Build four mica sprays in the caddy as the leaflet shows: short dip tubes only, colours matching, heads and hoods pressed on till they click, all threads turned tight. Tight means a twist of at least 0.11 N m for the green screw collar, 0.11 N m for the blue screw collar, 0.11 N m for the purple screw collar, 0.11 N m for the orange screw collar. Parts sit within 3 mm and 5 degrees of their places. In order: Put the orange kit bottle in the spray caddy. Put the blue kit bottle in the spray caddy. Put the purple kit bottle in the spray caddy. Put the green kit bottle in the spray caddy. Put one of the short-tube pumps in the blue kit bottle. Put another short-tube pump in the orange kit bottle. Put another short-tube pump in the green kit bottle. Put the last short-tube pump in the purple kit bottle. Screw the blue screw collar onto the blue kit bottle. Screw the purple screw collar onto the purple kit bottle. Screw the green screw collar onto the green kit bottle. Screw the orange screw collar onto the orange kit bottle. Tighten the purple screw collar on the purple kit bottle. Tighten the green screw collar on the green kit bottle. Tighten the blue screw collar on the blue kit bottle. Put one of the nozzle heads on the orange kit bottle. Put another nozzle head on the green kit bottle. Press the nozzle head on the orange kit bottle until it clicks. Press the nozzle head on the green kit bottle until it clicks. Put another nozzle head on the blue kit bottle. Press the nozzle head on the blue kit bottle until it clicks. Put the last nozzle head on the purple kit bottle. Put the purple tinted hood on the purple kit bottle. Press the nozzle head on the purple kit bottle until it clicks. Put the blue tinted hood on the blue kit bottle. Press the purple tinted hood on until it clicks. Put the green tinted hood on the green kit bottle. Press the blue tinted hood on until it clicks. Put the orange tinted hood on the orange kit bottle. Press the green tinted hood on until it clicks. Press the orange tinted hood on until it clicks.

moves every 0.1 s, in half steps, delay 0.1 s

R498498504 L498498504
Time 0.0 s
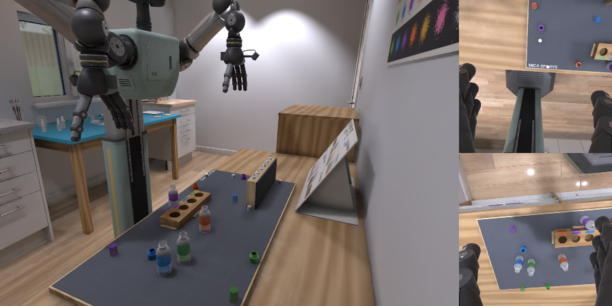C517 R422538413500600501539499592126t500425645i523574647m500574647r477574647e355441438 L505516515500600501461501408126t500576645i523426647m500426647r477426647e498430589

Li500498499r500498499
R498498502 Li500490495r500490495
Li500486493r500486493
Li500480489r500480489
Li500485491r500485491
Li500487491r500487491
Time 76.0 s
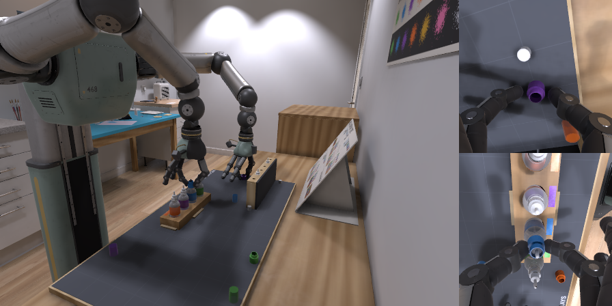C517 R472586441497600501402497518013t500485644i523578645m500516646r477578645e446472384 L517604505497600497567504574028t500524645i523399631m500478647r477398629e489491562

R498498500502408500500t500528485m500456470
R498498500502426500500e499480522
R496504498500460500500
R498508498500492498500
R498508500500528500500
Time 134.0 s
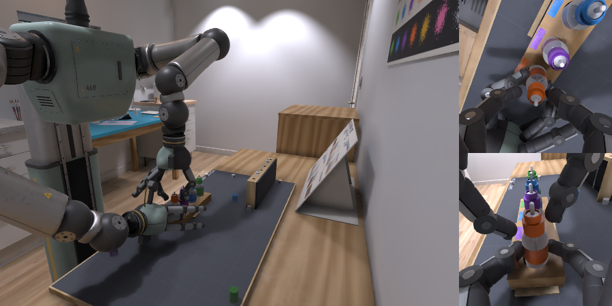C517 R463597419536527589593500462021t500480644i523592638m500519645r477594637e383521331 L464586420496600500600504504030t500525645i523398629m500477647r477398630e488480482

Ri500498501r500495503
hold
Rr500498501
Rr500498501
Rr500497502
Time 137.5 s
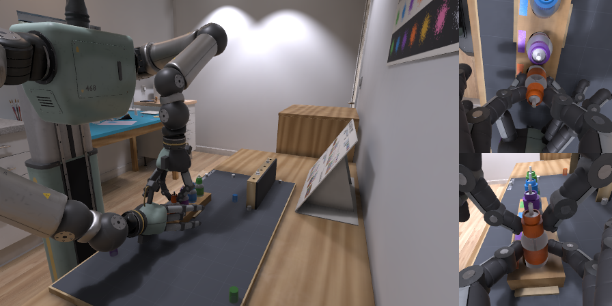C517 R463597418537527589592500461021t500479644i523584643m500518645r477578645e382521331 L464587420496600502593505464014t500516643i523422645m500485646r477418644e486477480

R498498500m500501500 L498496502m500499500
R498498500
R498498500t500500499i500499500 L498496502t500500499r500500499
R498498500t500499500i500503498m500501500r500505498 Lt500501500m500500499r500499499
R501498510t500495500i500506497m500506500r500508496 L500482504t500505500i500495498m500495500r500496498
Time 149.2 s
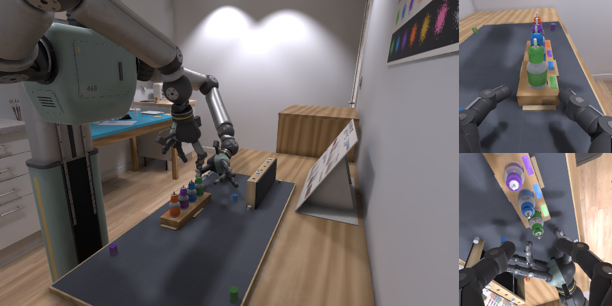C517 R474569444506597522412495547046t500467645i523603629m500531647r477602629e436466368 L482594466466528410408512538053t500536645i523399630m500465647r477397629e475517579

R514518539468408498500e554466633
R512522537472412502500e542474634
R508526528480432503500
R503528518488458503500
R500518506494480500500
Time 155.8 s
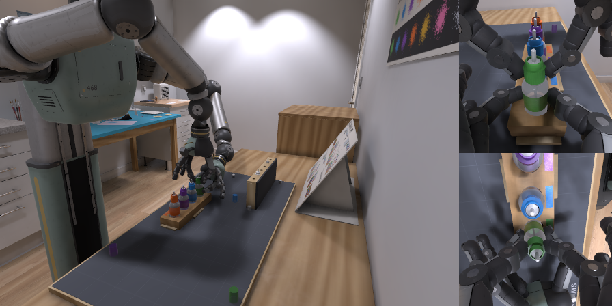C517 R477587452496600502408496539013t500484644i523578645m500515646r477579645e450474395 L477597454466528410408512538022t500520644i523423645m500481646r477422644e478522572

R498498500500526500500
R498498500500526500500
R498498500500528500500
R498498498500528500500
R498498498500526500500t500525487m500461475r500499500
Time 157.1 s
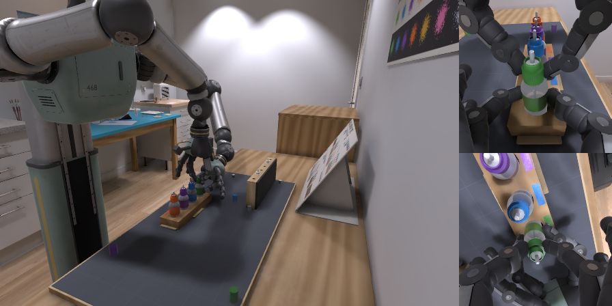C517 R477587452496600502423495563012t500484644i523578645m500514646r477578645e450477392 L478597454466528410409512539022t500520643i523423645m500481646r477422645e478522572

Rm500501500 L498498502m500499500
R496496498 L498498502
R496496498t500500499m500500499 L498498502t500500499m500501499
R498492498t500499500m500500499 L498498500t500501499m500500499
R496476498500496500500t500495500i500503499m500505500r500503499 L493498488t500505500i500497499m500496499r500497498
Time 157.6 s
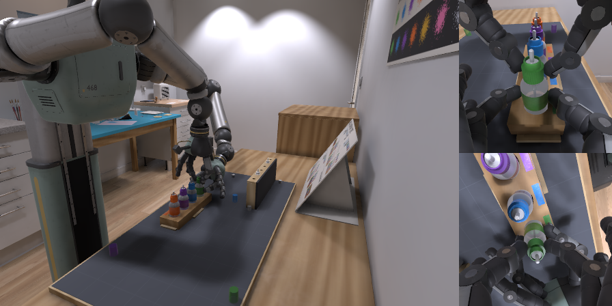C517 R477586452496600502423496563018t500482644i523578645m500517646r477578645e450477392 L478597455466528410409512539028t500523644i523423645m500478647r477422645e478522573

R494460492500486500500t500493501i500512494m500507500r500513493 L488498473t500509501i500487493m500492500r500487492
R489464479500454498500t500494501i500514492r500517491 L482498461t500509501i500481489m500493500r500485491
R484478467502420498500i500514492m500503500r500516490 L480498457500498500500t500505501i500482488m500496500r500484490
R482494461502406498500i500513491r500512491e485464491 L482498461i500488491m500499500r500487491
R484506461500408498500i500510492r500505496e488468497 L486498469t500500501i500492494
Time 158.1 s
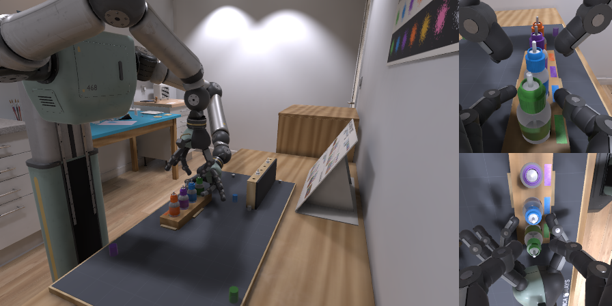C517 R474580445496600501401496516030t500476645i523596635m500523646r477595636e446467388 L474597445467528410408512538043t500531644i523403634m500471646r477404634e480525568

R486516471500430498500i500506495e494486500 L491498482i500495496r500494495
R491520482500456500500i500504496r500504496 L496498494
R493514490500478500500r500504496 Li500499499
Rr500504496
Ri500503498r500507494 Lr500499499
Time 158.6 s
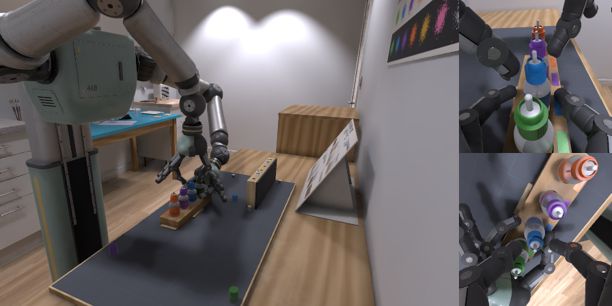C517 R473583441496600499402496478030t500475645i523600632m500523646r477597634e446465388 L473597443467528410408512538043t500531645i523398630m500471646r477398630e480526567

Ri500502498
Ri500503497r500504496 Lt500498500m500501500
R498500498 Lt500495500m500505500
R498502498 L498500498t500495500
R498502500 Lt500495500m500505500
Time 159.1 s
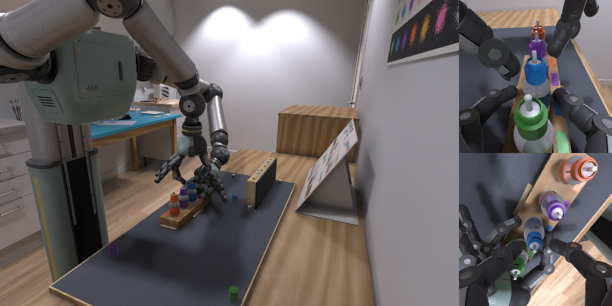C517 R473584441496600499402496479030t500475645i523602629m500523646r477602630e446465388 L473597443467528410408512538036t500528645i523398629m500474646r477397629e480526567

R498502500 Lt500495500m500505500
R498504498 Lt500495500m500504500
R498504498 Lt500499500m500505500
R498504500 L498498498t500501500m500505500
R498506500 Lt500494498m500507498r500501501
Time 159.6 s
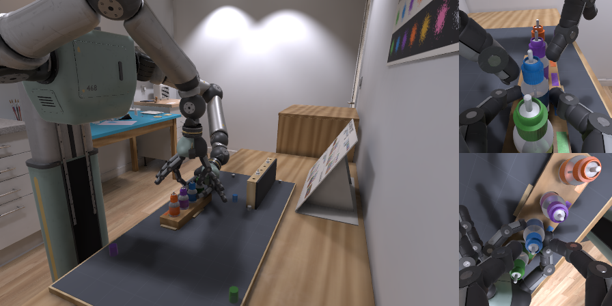C517 R473585441496600499402496479030t500475645i523602629m500523646r477602629e446466388 L473597443467528410408512538028t500525645i523398629m500479647r477397629e480526567

L498500496t500482493i500505504m500522490r500504503
R496502498 L496500496t500471488i500506505m500535481r500506505
R496502498 Lt500470486i500506505m500538478r500506505
Li500506505r500506505
R498500500 Li500506505r500506505
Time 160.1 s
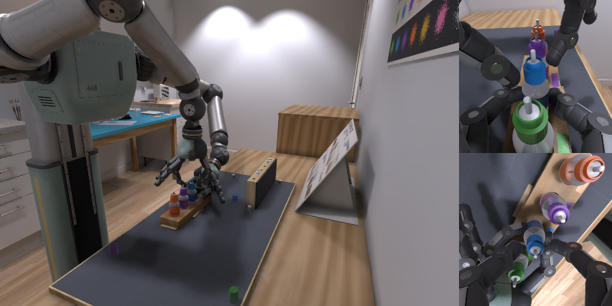C517 R473586441496600499402496479030t500475645i523602629m500523646r477602629e446467388 L473597443467528410408512538022t500521644i523403634m500482645r477403634e480526566

R498500500 Li500507505r500507505
Li500507504r500507504
Lr500507504
Rt500502500m500499500 Li500505503r500507504
Rt500505500m500495500 Li500507504r500507504
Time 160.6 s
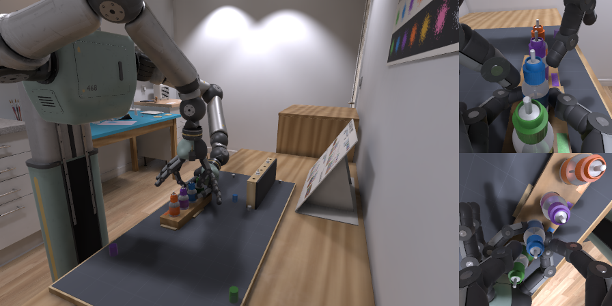C517 R473586441496600499402496479030t500475645i523602629m500523646r477602629e446467389 L473597443467528410408512538022t500521644i523413640m500482645r477413640e480526566

R498500500498500500500t500508500m500492500 Li500507504r500507504
R498502500t500505500m500490500 Lr500506503
Rt500505500m500496500
R498502498t500501500m500499500
Rt500514494i500497503m500481491r500498502
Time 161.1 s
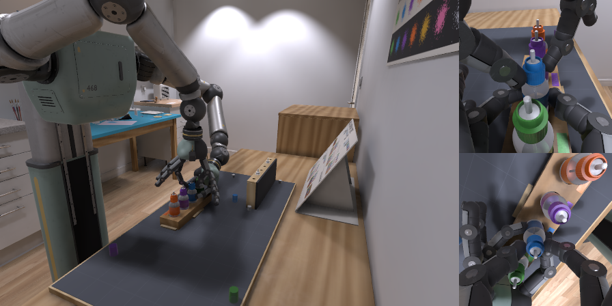C517 R473587441496600498402496478018t500481645i523602629m500517647r477602629e447468389 L473597443467528410408512538022t500521644i523420644m500482645r477421645e480526566

Rt500525488i500494505m500464479r500496504
Rt500531482m500456470r500494505
Ri500494505m500457470r500494505
Rt500531482i500494505m500456469r500494505
R498498498500502500500i500493505r500493505
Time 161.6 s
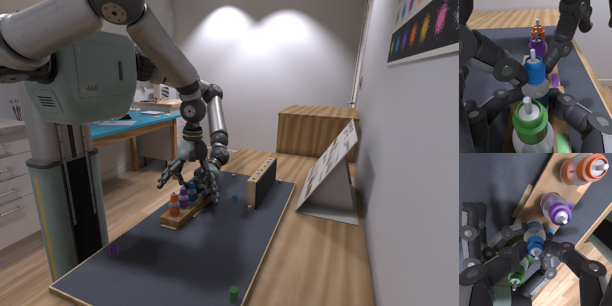C517 R473587441496600498402496478013t500484644i523596634m500515645r477596634e447468389 L473597443467528410408512538022t500521644i523420644m500482645r477422645e480526566

R498498498500510500500i500493505m500455468r500493505
R498498498500520500500r500493504
R498498498500526500500i500495503r500493504
R498498498500528500500
R498498498500528500500r500493504
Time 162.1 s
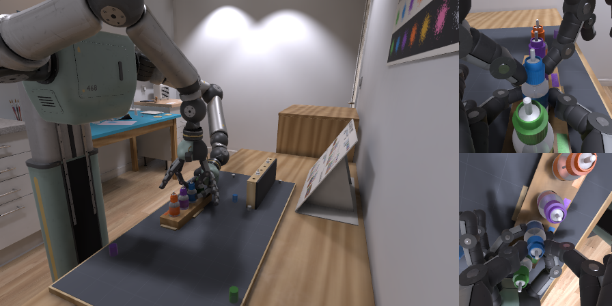C517 R473587441496600499400496494013t500484644i523588641m500515646r477586641e447469388 L473597443466528410408512538022t500521644i523420644m500482645r477422645e480526566

R498498498500526500500i500497502
R498498500500526500500
R498498500500526500500
R496498498502520500500
R496498498500512500500
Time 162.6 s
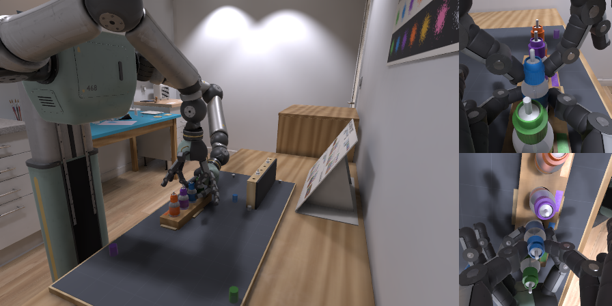C517 R473587441495600501402495519013t500484644i523584643m500515646r477581644e447472385 L473597443466528410408512538022t500521644i523420644m500481645r477422645e480526566

R498498498500508500500i500501499r500499500
R498498500500508500500
R498498498500510500500
R498498498500496500500i500498501r500498501 L498498498500500500500
hold
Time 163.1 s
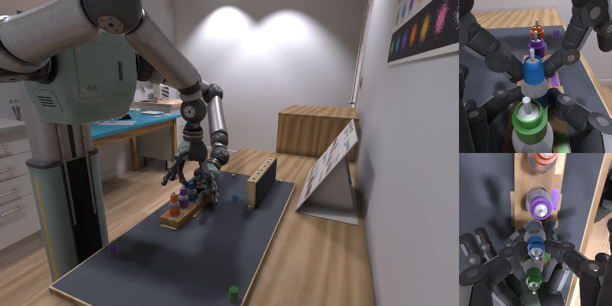C517 R473587441495600501403495523013t500484644i523584642m500515645r477579645e447473385 L473597443466528410408512538022t500520644i523420644m500481646r477422645e480526566

hold
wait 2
Rt500517493m500474487 L498498500t500486495i500501500m500522491
Rt500501500m500499500 Lt500501500i500501500m500501500
R498496500t500499500m500500501 L498498502i500499500m500499500
R498494500m500500499 Li500499500
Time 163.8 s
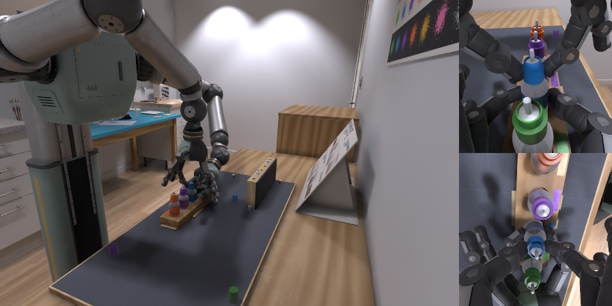C517 R473587441495600500402495521016t500483644i523582643m500517646r477578645e447472385 L473597443466528410408512538025t500522644i523421645m500480646r477422645e480526566

Rt500499499m500499499 L498498502t500500499m500500499
R496496498m500500499 L500498504
Rt500496500i500502499m500504500r500502499 L505494520t500504500i500499499m500496500r500498499
R498494498t500494500i500511493m500506500r500513493 L512488537t500510500i500489493m500491500r500488493
R498476500t500494501i500515490r500519489 L519480557t500509501i500487492m500491500r500484491
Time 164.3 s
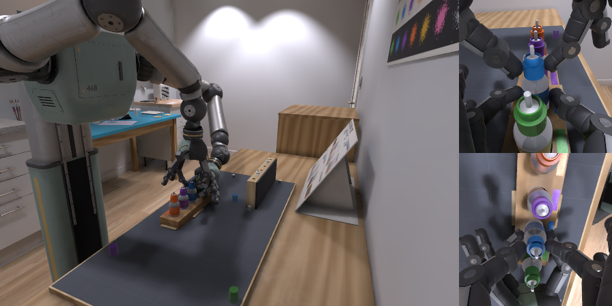C517 R473586441495600501402495521020t500481644i523583643m500519646r477578645e447472385 L474596445466528410408512538029t500524644i523420644m500478646r477421645e480525568

R502456500i500515489r500518488 L524476571500502496500t500506501i500485490m500494500r500484490
R524444497504506498500i500511492r500511492 L522476577501506480500i500488491r500487491
R552444493506510498500r500508494 L516478575502512462500i500490493r500491493
R581474487510512495500i500504497 L510484564504524438500r500494495e486440535
R603512488512516495500r500503497 L501490556507536419500i500496497
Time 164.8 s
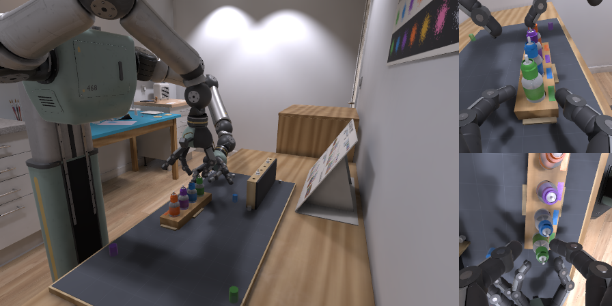C517 R481574440497600504404496526031t500475645i523601630m500524646r477601631e444467383 L480591466467536412416530544045t500532645i523400631m500469646r477400631e473511583

R611540486512518495500i500501499e525550525 L497492548507544413500r500498498
R609552488512516495500r500503497e528560532 L497492546509550415500
R602562490512514495500e528572540 L495492546509556419500
R588566493512514495500r500504496 L493494545512560423500
R560558499508510496500i500502498r500504496 L492494543512564427500
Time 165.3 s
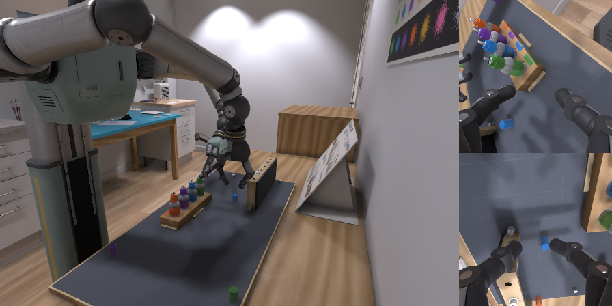C517 R509586438500599514408495539031t500475645i523601631m500524646r477599632e450480390 L480589479471563428478568570046t500532645i523397629m500469646r477398629e469502588

R530546500 L494492542514570433500
R510526501 L495494544516576437500
R500508500500502498500 L492496543517578441500
L492496541519580449500
L494498542521584455500
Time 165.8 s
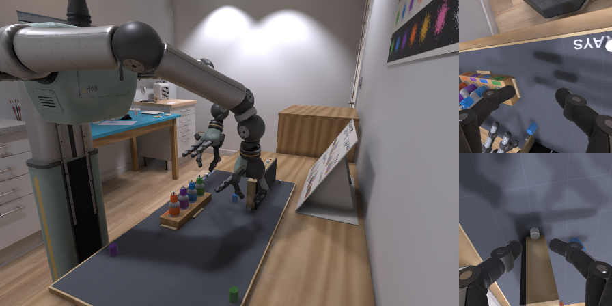C517 R518596438503598518410495543031t500475645i523601631m500524646r477599632e453490396 L479589494481589458571542556046t500532645i523397629m500469646r477397629e469496588

L494502542524586461500e534480466
L494506542524588467500e538480462
L494510540526588472500e544480455
R496498500 L492516537527580478500
L494522526521560487500
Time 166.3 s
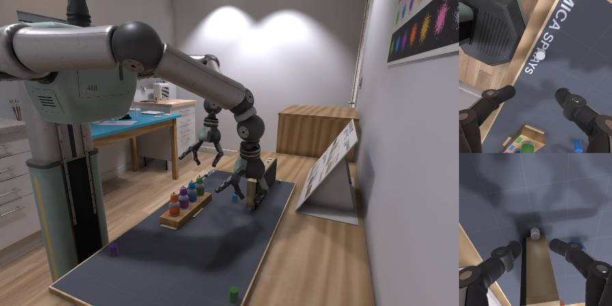C517 R518596438503598517410495543031t500475645i523601631m500524646r477599632e453490396 L478591505490599488599509493046t500532645i523397629m500469646r477397629e476492581

L495526516514538493500
L496518508506518498500
hold
hold
hold
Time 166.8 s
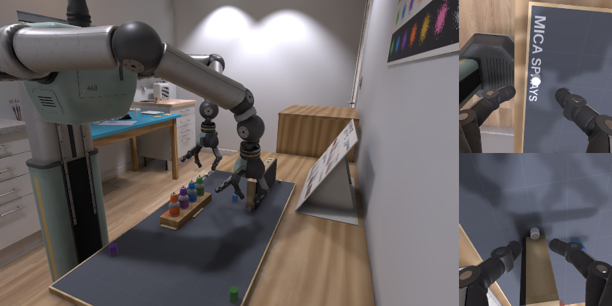C517 R518596438503598517410495543031t500475645i523601631m500524646r477599632e453490396 L478596510495600501592505462046t500532645i523397629m500469646r477397629e482493575

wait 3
R498498496 L496498498
hold
hold
L498498498
hold
R496500500t500503500i500502498m500498500r500503497
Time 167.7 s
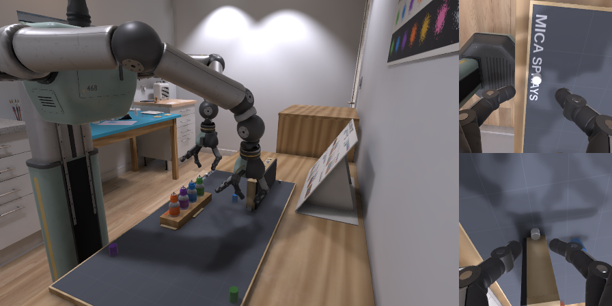C517 R518596438503598518410495543031t500475645i523601631m500524646r477599632e453490396 L478595510495600501593506463046t500532645i523397629m500469646r477397629e482493574

R496502500t500505500m500496500
R496506502
R496508502502498500500t500503500m500496500
R496512504t500506498i500501499m500491497r500503497
R498514502t500501500i500503498m500500501r500504496
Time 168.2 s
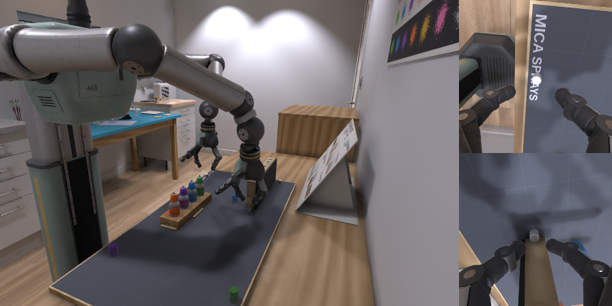C517 R518598438503598518410495543022t500480645i523600631m500519646r477598633e453491396 L478595510495600501593506463046t500532645i523397629m500469646r477397629e482493574

R498514502t500503499m500497499
R498514502t500498501m500503502r500504496
R498514502
R498512502
R498510500r500507494
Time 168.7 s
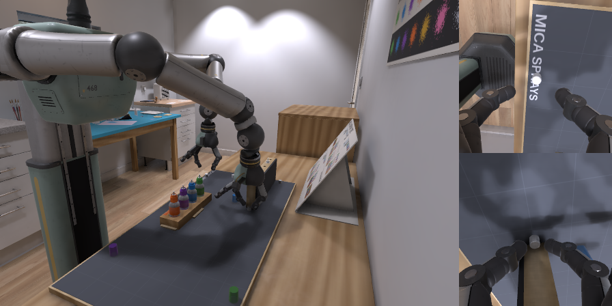C517 R518602439503598518410495542020t500481645i523602629m500518647r477598633e453495398 L478595510495600501593506463046t500532645i523397629m500469646r477397629e482493574

R498508500
Rr500504496
hold
R496498498
Rr500504497
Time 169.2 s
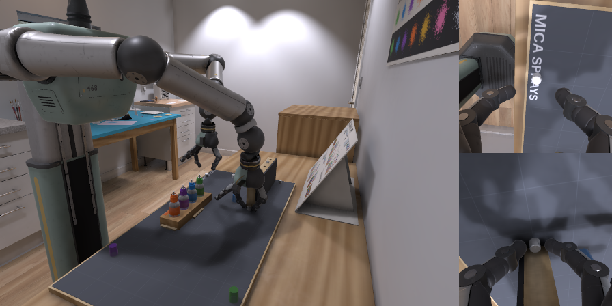C517 R518604440503598518410495542021t500480645i523603629m500519647r477600632e453496399 L478595510495600501593506463046t500532645i523397629m500469646r477397629e482493574

Rr500504496
Rt500503500m500496500r500503497
R498500500t500505500m500495500
Rm500495500
R498500500t500505500m500494500
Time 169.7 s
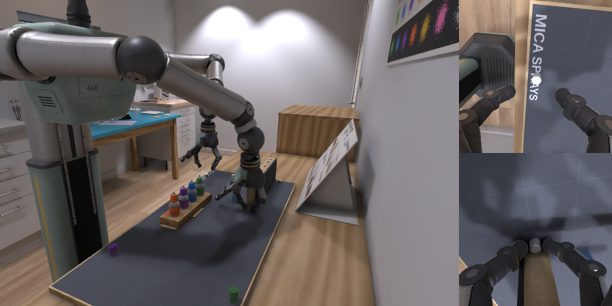C517 R519604440503598518410495542015t500483645i523603629m500515647r477602629e453496399 L478595510495600501593506463046t500532645i523397629m500469646r477397629e482493574

R496500500t500505500m500494500
Rt500505500m500494500
R494488498t500502499m500496498
R494472496t500505498i500496503m500492496r500497503
R493448490500500498500t500507497i500494505m500488494r500494505
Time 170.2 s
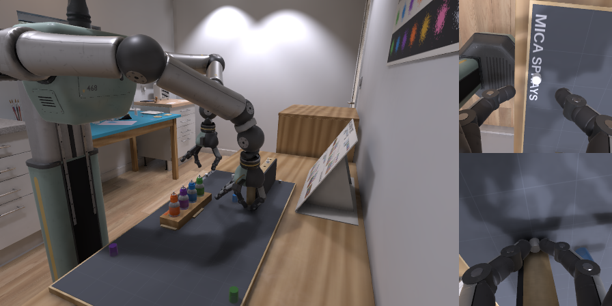C517 R518601439503598518410495542008t500485645i523602630m500511647r477602629e453494398 L478596510495600501593506463046t500532645i523397629m500469646r477397629e482493574

R489430487t500504498i500494505m500493497
R477420483i500494505m500495498r500494505
R461422478i500494505m500496498r500494505
R442430473500498502500i500493505m500495498r500493505
R422444470500496502500r500497502
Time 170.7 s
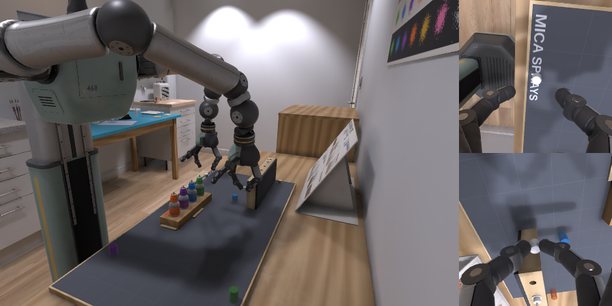C517 R512584435504598518409496542008t500486645i523594636m500511647r477594636e450482388 L478595510495600501593506463046t500532645i523397629m500469646r477397629e482493574

R406460467t500504498m500493497
R396472464500498500500t500505498i500496503m500491497r500497502
R390480464500496500500t500506498i500494503m500490496r500495503
R388484464t500507497i500494503m500489495r500494504
R390486466500496502500t500508497m500488495r500495503
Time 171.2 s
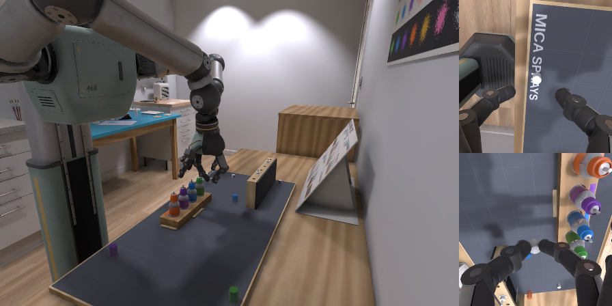C517 R486575426504598518408496540007t500486644i523586641m500511646r477588640e437472365 L478595510495600501593506463046t500532645i523397629m500469646r477397629e482493574

R394492466i500495502r500495503e443486441
R412500473500496502500i500495503e453492455
R441510481t500506497i500495502m500490496e472504472
R465512490t500506498m500492497e487508485
R486506497t500503499i500501500m500496498r500500499e496506492
